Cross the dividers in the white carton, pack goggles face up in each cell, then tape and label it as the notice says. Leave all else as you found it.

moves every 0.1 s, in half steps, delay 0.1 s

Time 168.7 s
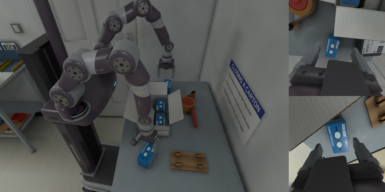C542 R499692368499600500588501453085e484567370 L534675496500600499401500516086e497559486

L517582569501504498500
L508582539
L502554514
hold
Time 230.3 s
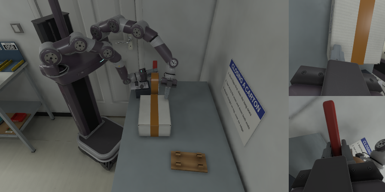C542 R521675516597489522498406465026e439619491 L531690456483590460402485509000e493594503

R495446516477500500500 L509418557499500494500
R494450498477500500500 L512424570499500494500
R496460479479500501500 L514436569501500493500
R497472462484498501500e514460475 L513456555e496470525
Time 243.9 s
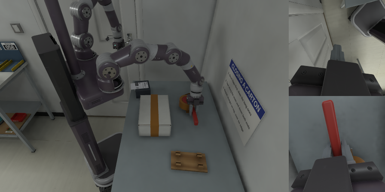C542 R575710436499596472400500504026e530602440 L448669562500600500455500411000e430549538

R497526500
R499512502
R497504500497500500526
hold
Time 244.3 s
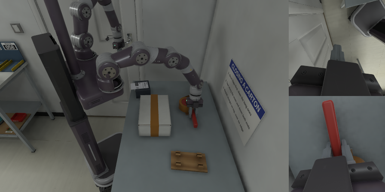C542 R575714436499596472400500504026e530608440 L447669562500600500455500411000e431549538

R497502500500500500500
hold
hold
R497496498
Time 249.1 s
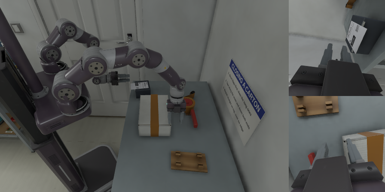C542 R537686399499596472400500503052e489583403 L467684506599507512493600499026e413612502

B484496501
hold
hold
hold
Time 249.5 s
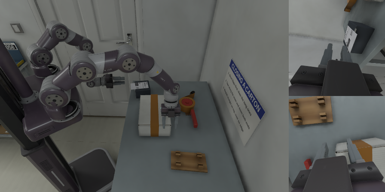C542 R530686393499596472400500503052e483583397 L460684500599507512493600499026e407612496

R497496500
hold
hold
hold
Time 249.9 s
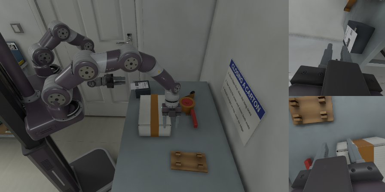C542 R531686394499596472400500503052e483583397 L461684500599507512493600499026e407612496

hold
L500520500
L500540500
L500550500
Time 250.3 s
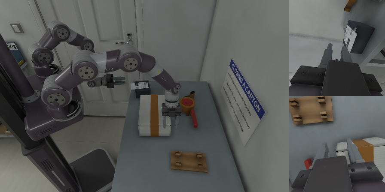C542 R531686394499596472400500503052e483583397 L461685500599507512493600499026e407613496

L500548500
L500530500
L498510499
hold
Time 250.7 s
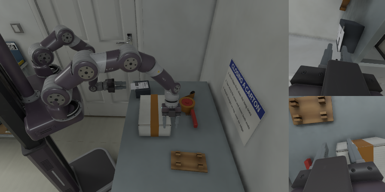C542 R531686394499596472400500503052e483583397 L461695501599507512493600499026e407623496

hold
hold
hold
L500498500
hold
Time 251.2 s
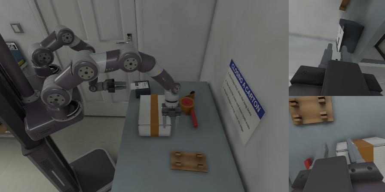C542 R531686394499596472400500503052e483583397 L461695500599507512493600499026e407622496

L500498500
hold
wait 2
L514508508500502500500
L531516516
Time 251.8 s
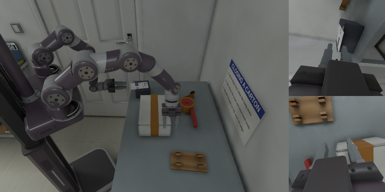C542 R531686394499596472400500503052e483583397 L462695500599507512493600499026e407622496

L539514515500502500500
L537508511
L535504507500500500500
L532500505
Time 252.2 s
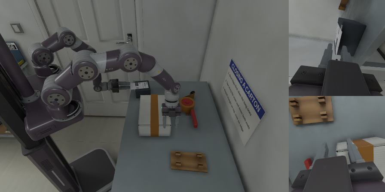C542 R531686394499596472400500503052e483583397 L469698503599507510493600499026e409625495

L520498500
hold
hold
L497498500500500500474
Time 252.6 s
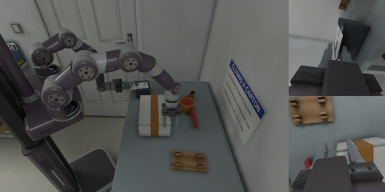C542 R531686394499596472400500503052e483583397 L474698504599507510493600499026e411626494

hold
hold
hold
hold
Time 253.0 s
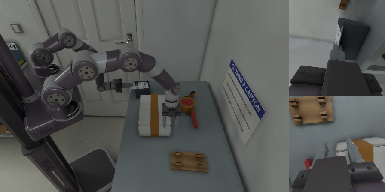C542 R531686394499596472400500503052e483583397 L474698504599507510493600499000e411626494

hold
R494482523505484504497 L481494498
R490468548508466509500 L465490496
R488460561513448513486 L455482496
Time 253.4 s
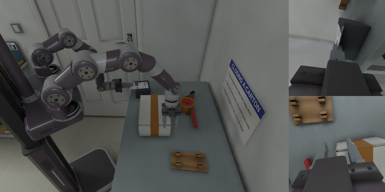C542 R531685395499596473400499499051e482582398 L473698504599507510493600499000e411625494

R486464557517438514473 L460472496
R489468553517434514500 L471452498
R492468549519432512487 L481432495
R494470546518432509500 L495412486496500505500
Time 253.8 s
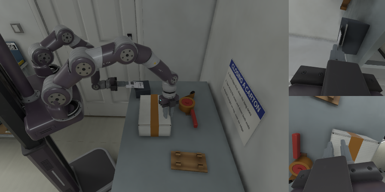C542 R529678408500598482409493458022e479576401 L465692503599507511493600499000e408619497

R493472545518432506491 L511404473493500509500
R492472547518432504500 L531416438491506511500
R490468548518432504500 L545440403494512511500
R491466551517432501500 L554464382498518509500
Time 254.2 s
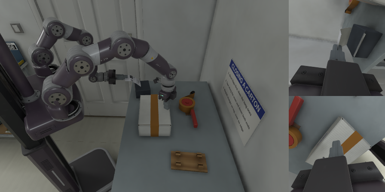C542 R528672418501600495440496420000e477571402 L467675497599514509487599495000e410598492

R491464554517432501500 L555478378499520507500
R489462560514442498500 L555486378500520503500
R490462558510458497500 L555488381502518501500
R492476537507478498500 L557492382504516498500
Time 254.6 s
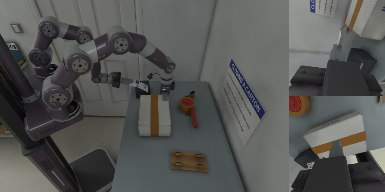C542 R526665429501600506483506402000e474567404 L479670473598519497481598497000e418590473

R495490514503492500500 L561496383504514495500
R497498500 L566502386502508494500
L567508395501504493500
L559524421501498496500
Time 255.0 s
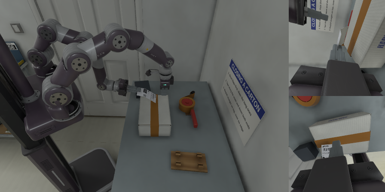C542 R525662434501600509493509401000e472566405 L493669449598517489483599501000e423592455

L547536450501492498500
L524526478502492501500
hold
hold
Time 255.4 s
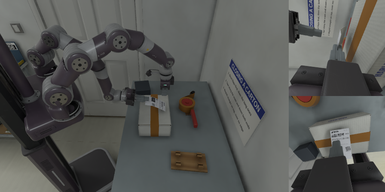C542 R525662434501600509493509401000e472566405 L503675437599515492485599501000e425600444

hold
hold
hold
R494520501 L498518499501496498500
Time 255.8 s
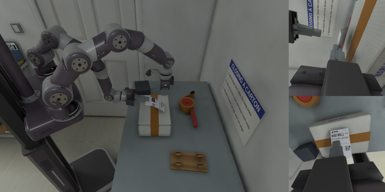C542 R525662434501600509493509401000e472566405 L503675437598516493484599501000e425600444

R489542501500498500500 L498536499501492498500
R488556503 L493544499
R489554501500498500500 L487536500
R486556502500498500500 L483534502
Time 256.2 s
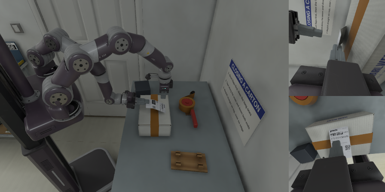C542 R524669434500600509494509401000e474569406 L503681437599515496485599501000e426606442

R488554503501498498500 L483528502
R489554501501498498500 L489518501
R492550501500498500500
R494538501500498500500
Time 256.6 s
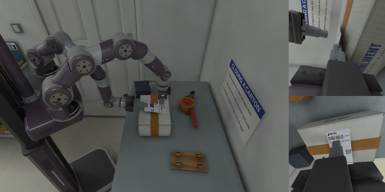C542 R522682434500600509495509401000e476576408 L500687437599515496485599501000e425612442

R496530502
R497526500
R496524499
R497514500
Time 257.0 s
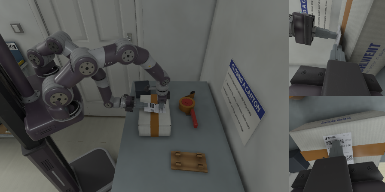C542 R522689434500600509496509400000e478582409 L500687437599515496485599501000e425612442

hold
hold
R497506500
R497510500
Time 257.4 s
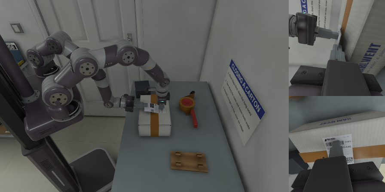C542 R522691434500600509496509400000e478583409 L501687437599515496485599501000e425612442

R497512500
hold
R497514500
hold
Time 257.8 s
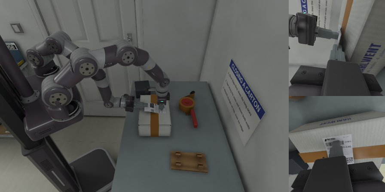C542 R522691434501600509496509400000e478583409 L501687437599515496485599501000e425612442

hold
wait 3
L497494500500500500513
L497490500
hold
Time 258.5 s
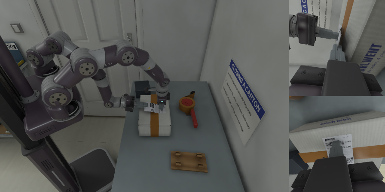C542 R522691434501600509496509400000e478583409 L501687437599515496485599501012e426612442

L494496501
L478498503
R496516499 L458496502499498502500
L442492503
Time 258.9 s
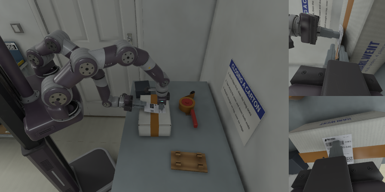C542 R522691434501600509496509400000e478583409 L497686437599515496485599501013e425611442

L436486504
L432478506
L435474505
L458482502
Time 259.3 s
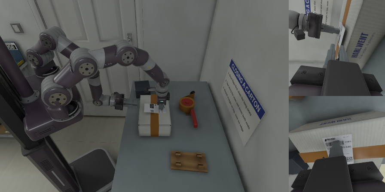C542 R522691434501600509496509400000e478583409 L483682437599516497484599500013e422606440

hold
hold
L502500501
hold
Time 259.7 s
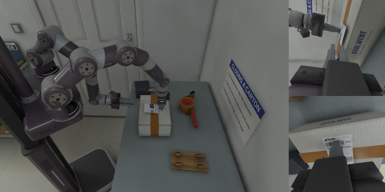C542 R522691434501600509496509400000e478583409 L480681438599516497484599500013e420603439

hold
L502500501
hold
L502502501
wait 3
R497490500
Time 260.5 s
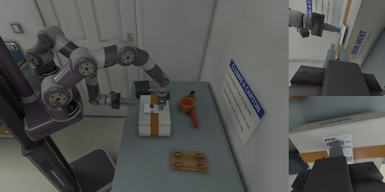C542 R522691434501600509496509400000e478583409 L480681438599516497484599500013e420604439

R487480500
R453480502
R422490503
R435508502 L493496499
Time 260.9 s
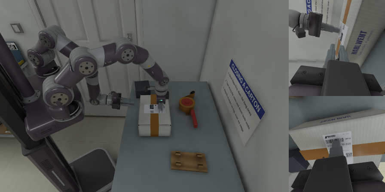C542 R518689434500600509496509400000e476579409 L481681438599516497484599500013e420604439

R469522501
R492524501
R499516502
hold
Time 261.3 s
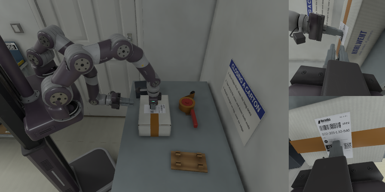C542 R510691435500600509496509400000e474577410 L480681438599516497484599500013e420604439

hold
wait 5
R499512502
R497496500
R489480501
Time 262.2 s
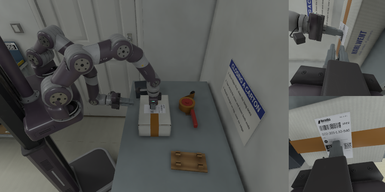C542 R510691435500600509496509400000e474578411 L480681438599516497484599500013e420604439

R460478502
R435486502
R445508503
R473522502
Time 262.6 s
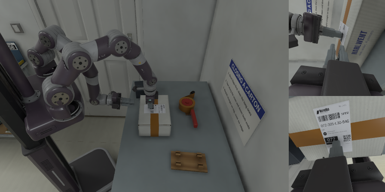C542 R503688435500600509496509400000e470573411 L481681438599516497484599500013e420604439

R494524501
R500516500
hold
hold
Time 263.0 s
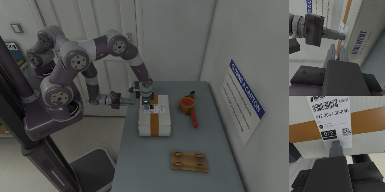C542 R500691435500600509496509400000e470574412 L480681438599516497484599500013e420604439

hold
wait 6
R500480500500500500510 L502500501500500500527
R500444500500500500524
R502408501
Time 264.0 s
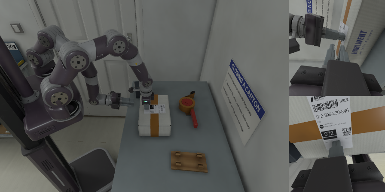C542 R500690435500600509496509400010e469573412 L480681438599516497484599500031e420604439

R497394500500500500516
R496396499
R497412500
R500446500
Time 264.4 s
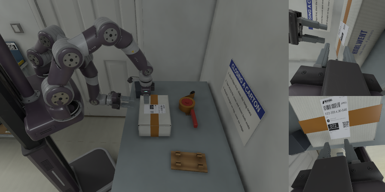C542 R500670435501600509496509400040e462559408 L480681438599516497484599500040e420604439

hold
R500496500
L497498500
hold
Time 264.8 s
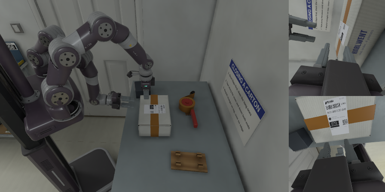C542 R500664435500600509496509400040e460555406 L481681438599516497484599500040e420604439

hold
L496498499
L493498499
hold
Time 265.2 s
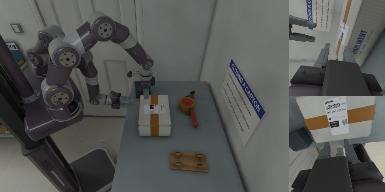C542 R500664435500600509496509400040e460555406 L480681438599516497484599500040e420604439

hold
hold
hold
hold
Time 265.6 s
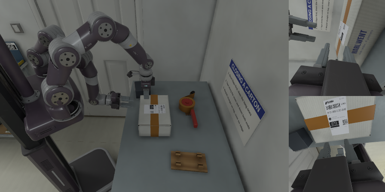C542 R500664435500600509496509400040e460555406 L480681438599516497484599500040e420603439

hold
hold
hold
hold
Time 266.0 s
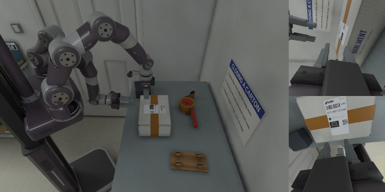C542 R500664435500600509496509400040e460555406 L480681438599516497484599500040e420604439

hold
hold
hold
hold
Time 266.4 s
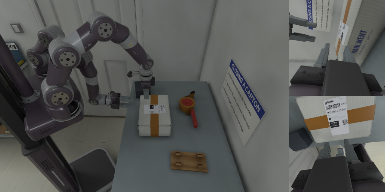C542 R500664435500600509496509400040e460555406 L480681438599516497484599500040e420604439

done
